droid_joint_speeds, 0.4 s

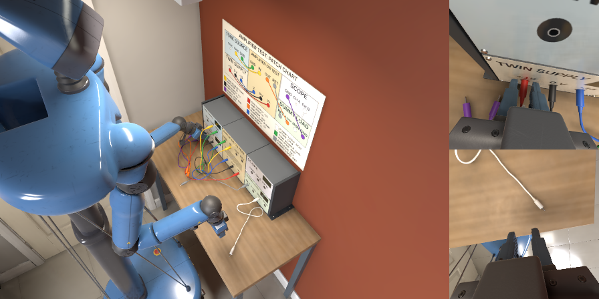R joints 13 -23 132 2 -101 -12, 313 -260 152, 14 0 -99, 0 -100 0, 26. L joints 18 1 85 15 -48 -24, 567 330 63, 65 1 -76, 1 -100 -1, 23. Torso joints 827. Base. Camera 22 -781 1318, 35 57 -74, 85 -52 0

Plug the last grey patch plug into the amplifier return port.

[0.00, 0.00, 0.00, 0.00, 0.00, 0.00, 0.73, 0.02, -0.08, 0.13, 0.01, -0.06, -0.01, 0.73, 0.000, 0.000, 0.000, 0.000]
